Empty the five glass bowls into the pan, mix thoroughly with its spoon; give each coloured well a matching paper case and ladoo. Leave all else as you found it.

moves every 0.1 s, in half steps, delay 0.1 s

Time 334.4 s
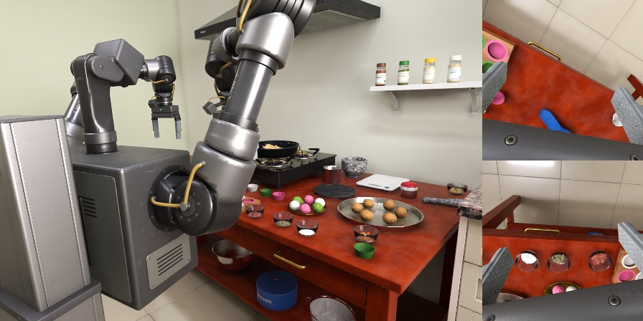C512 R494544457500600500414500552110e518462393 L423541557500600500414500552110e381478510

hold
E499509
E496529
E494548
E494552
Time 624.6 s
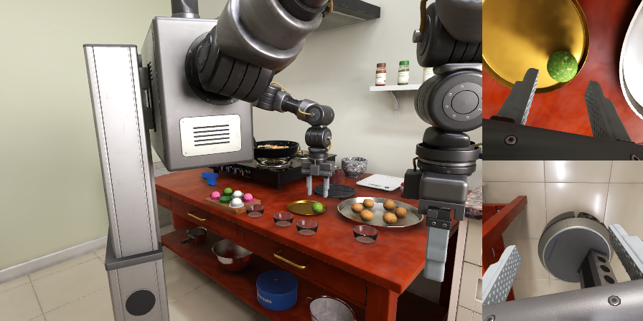C512 R566560345500600501443501418092e547450301 L567598517500600500585500447050e525504553

L500552497
L499548499
L499536501
L501518501
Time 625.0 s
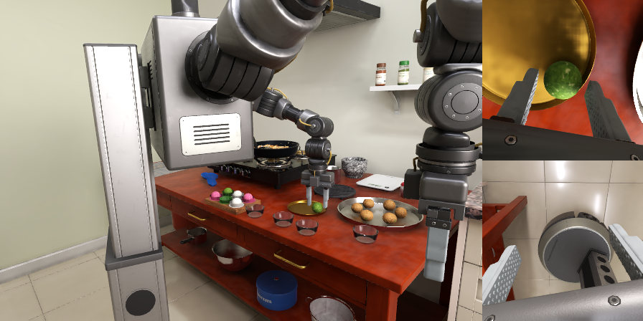C512 R566560345500600501443501418092e547450301 L567607517500600500585500447050e526510550

hold
hold
L499500499500500500497
L500500500500500500496
hold
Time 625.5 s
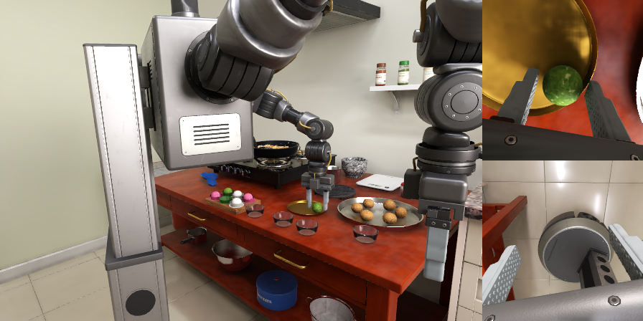C512 R566560345500600501443501418092e547450301 L567608517500600500585500447047e525510550

L500498500500500500497
hold
L500500500500500500497
L500500500
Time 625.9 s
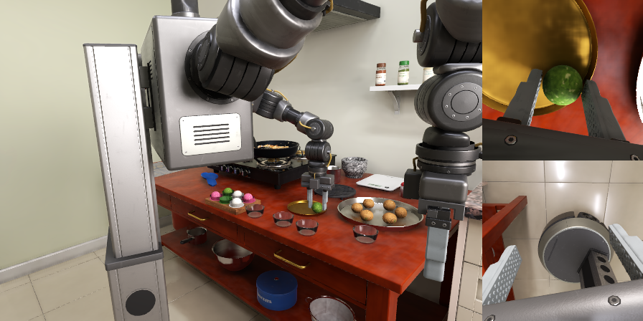C512 R566560345500600501443501418092e547450301 L567608517500600500585500447040e526510550

L500500500500500500497
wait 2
L500498500
L500488500
L500474500500500500496
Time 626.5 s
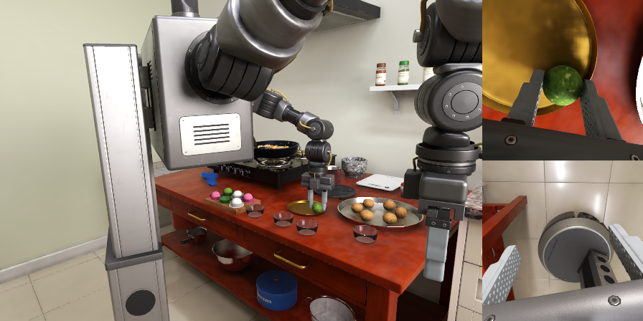C512 R566560345500600501443501418092e547450301 L567608517500600500585500447038e526510550

L499456501500500500509
L497444500
L499448501
L500464500
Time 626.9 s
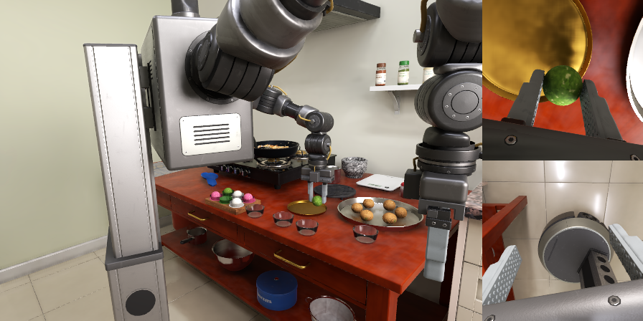C512 R566560345500600501443501418092e547450301 L567598517501600500585500447039e525504553

L500482500
hold
hold
L487496504500498500500
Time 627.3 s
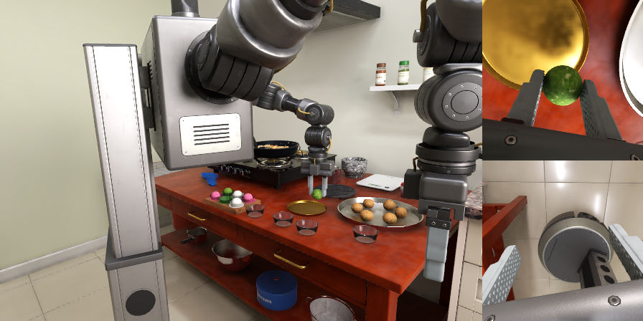C512 R566560345500600501443501418092e547450301 L567595517500600500585500447039e525502553

L471490508499494501500e487488521
L447480517496488501500e470468542
L424474524496484501500e450470558
L407470530493480501500e431480570
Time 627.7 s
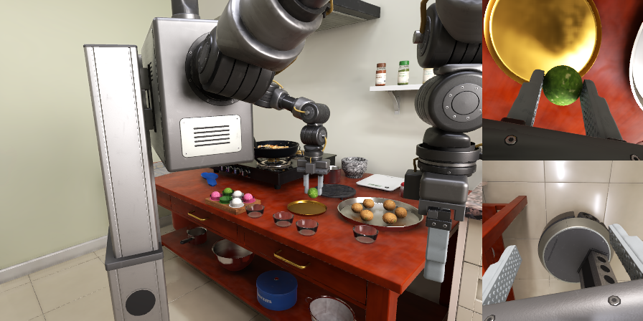C512 R566560345500600501443501418092e547450301 L560592519500600499588499452039e519498561

L400474531491480503500e421490571
L399476532493478504500e417492567
L400480531493478504500e415488561
L400484531494478503500
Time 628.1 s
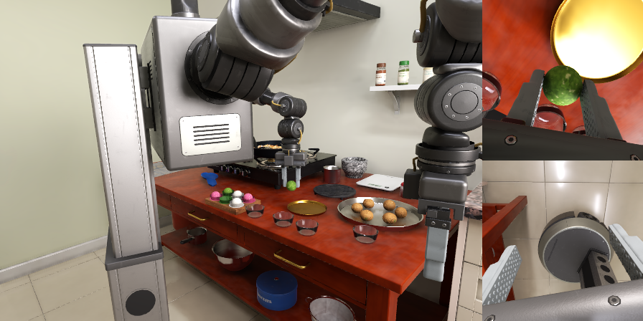C512 R566560345500600501443501418092e547450301 L539587525500600494594498466039e502496575

L399488532494480503500
L399494532491480503500
L397498531491480503500
L397502531493478501500
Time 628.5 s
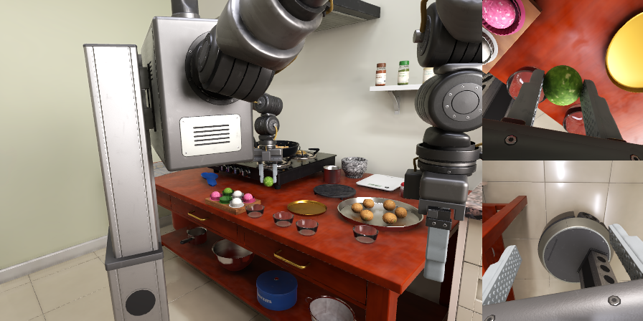C512 R566560345500600501443501418092e547450301 L518585532500599488598498481039e479495585

L399506532494478503500
L399512532493478504500
L401518529491480503500
L409526528493480501500
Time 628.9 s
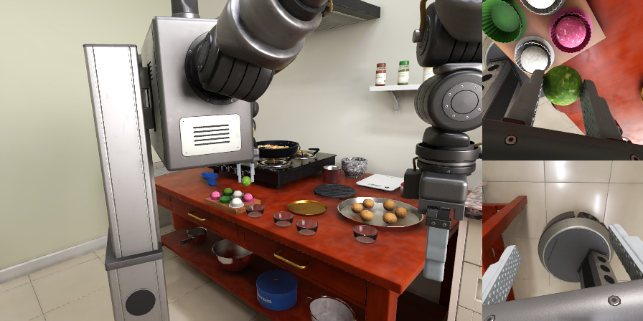C512 R566560345500600501443501418092e547450301 L496587539500599483600499497039e452496589

L420532526496482501500
L441530519496486501500
L464522512497490500500
L486510505
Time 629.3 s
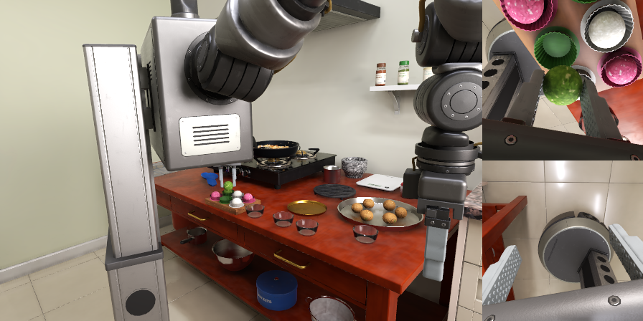C512 R565559345500600501443501418092e547450301 L481593543502598480600500509039e435496588

L496502501
L500500500
hold
hold
L501512499
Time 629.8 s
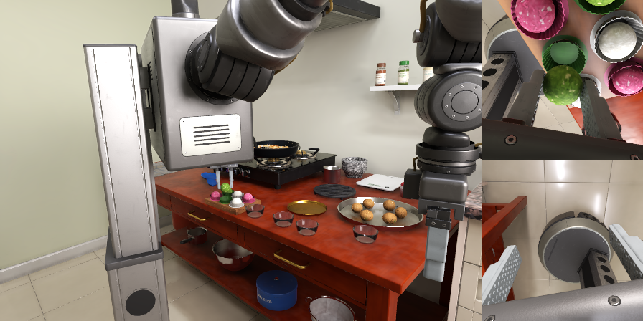C512 R566560345500600501443501418092e547450301 L480593544502598480599500510039e434496588

L502526496
L502538496499500501500
L500542497
L500536497
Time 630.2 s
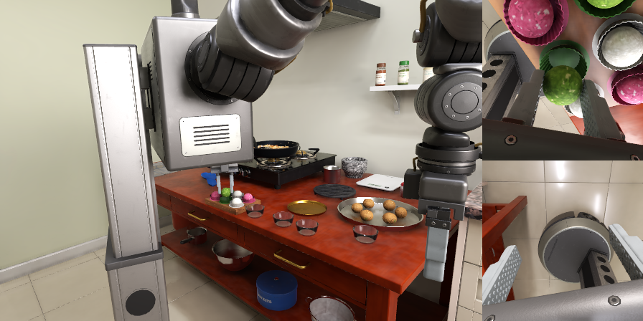C512 R566560345500600501443501418092e547450301 L480601543502598479599501510039e438499588

L500526500500500500511
L499514501
hold
L499504499500500500500
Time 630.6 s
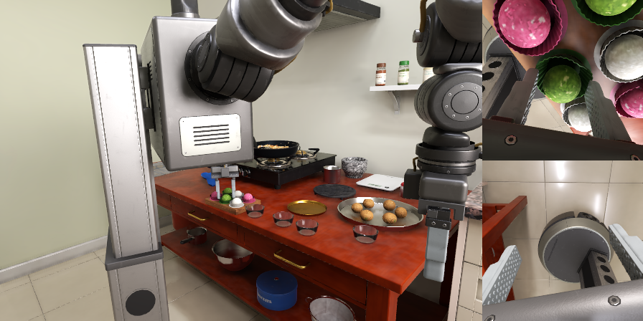C512 R566560345500600501443501418092e547450301 L480604543502598479599500510050e439500588

hold
hold
hold
L499494501
L498480504
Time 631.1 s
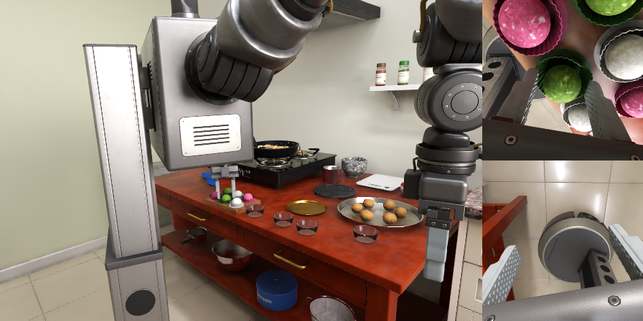C512 R566560345500600501443501418092e547450301 L480603543502598479599500510050e439500588

L500456506
L498436507
L498418504
L500410500
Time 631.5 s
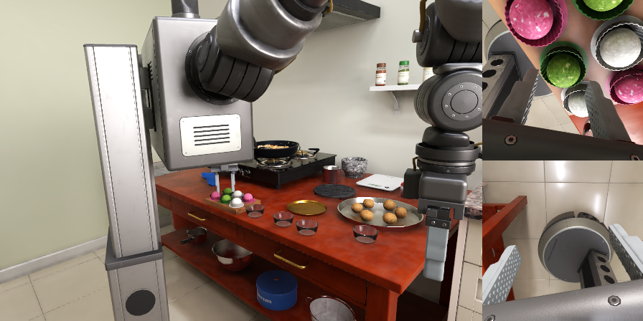C512 R566560345500600501443501418092e547450301 L480593544502598479599500510050e433495588

L500412500
L500424500500500500500
L499444501
L499466501
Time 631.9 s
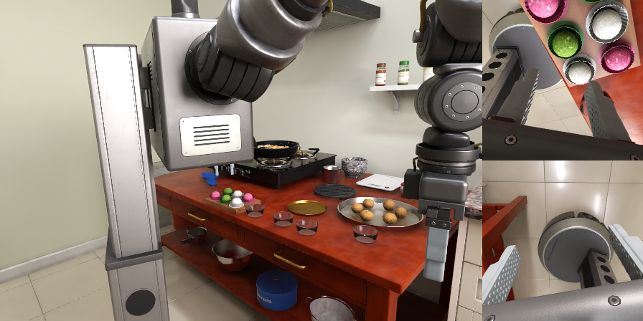C512 R566560345500600501443501418092e547450301 L480576544503598479599499510050e428491587

L500484500
hold
hold
hold
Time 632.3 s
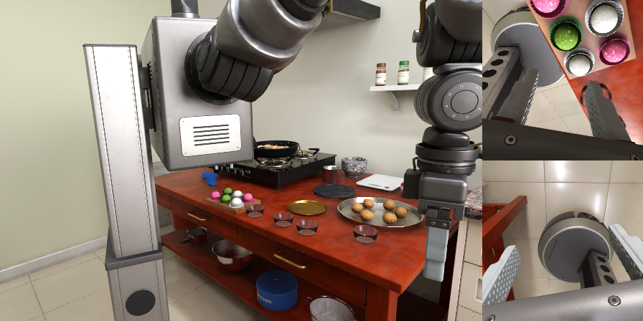C512 R566560345500600501443501418092e547450301 L480573545502598479599500510050e427490587

hold
hold
hold
hold
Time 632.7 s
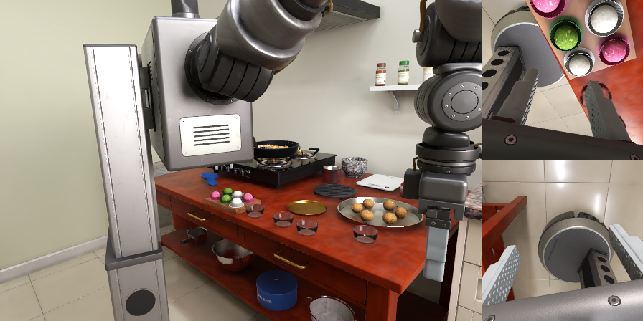C512 R566560345500600501443501418092e547450301 L480573544502598479599500510050e427490587

hold
hold
hold
hold
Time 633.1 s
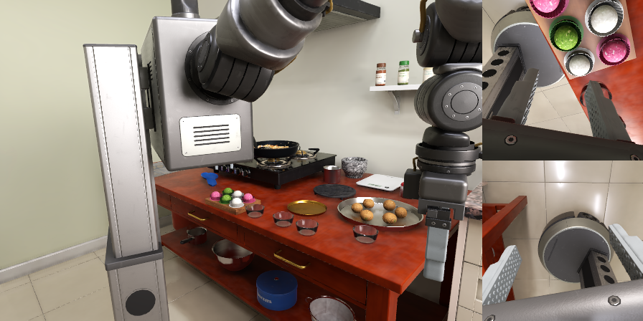C512 R566560345500600501443501418092e547450301 L480573544502598479599500510050e427490587

done
